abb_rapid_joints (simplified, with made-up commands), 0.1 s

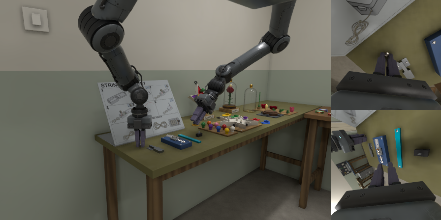R joints 28 49 -76 93 -33 4 -70, 326 -110 94, 0 71 -70, 0 -70 -71, 16. L joints 41 22 -80 66 -57 -35 -105, 413 133 13, 0 0 -100, -70 -71 0, 11. Torso joints 609. Base. Camera -300 580 321, 76 -62 -19, -63 -77 0
T_ROB_R: MoveAbsJ [28.1,48.8,-76.1,93.5,-33.5,4.4,-70.1], v10, fine, tool0;
T_ROB_R: g_MoveTo 16.2;
T_ROB_L: MoveAbsJ [40.7,21.8,-80.2,65.6,-57.3,-34.6,-105.5], v10, fine, tool0;
T_ROB_L: g_MoveTo 10.6;
Set_torso [609.4];
Set_base [0.0,0.0,0.0];

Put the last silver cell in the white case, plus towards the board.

T_ROB_R: MoveAbsJ [28.1,47.3,-76.1,94.1,-33.4,2.6,-69.3], v80, fine, tool0;
T_ROB_L: MoveAbsJ [41.4,23.3,-79.1,69.5,-60.5,-35.7,-102.6], v200, fine, tool0;
T_ROB_L: g_MoveTo 8.5;
Set_base [0.0,0.1,0.0];
